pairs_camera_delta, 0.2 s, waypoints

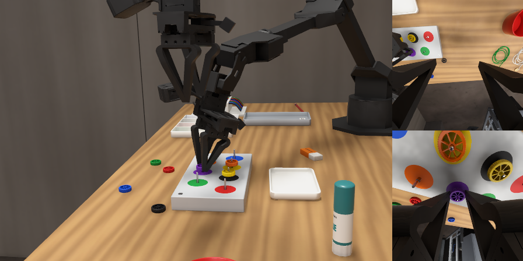R 12 61 828, -24 96 16, 29 23 -93, 23. L -7 -56 612, 1 98 21, -29 20 -94, 66. Camera 1105, -4 -97 -24

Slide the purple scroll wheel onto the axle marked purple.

R: position x=+0 y=+0 z=+0 rotation rx=+0.1 ry=-0.2 rz=+0.0 grip=+15 | L: position x=+0 y=+0 z=+0 rotation rx=+0.0 ry=+0.0 rz=-0.1
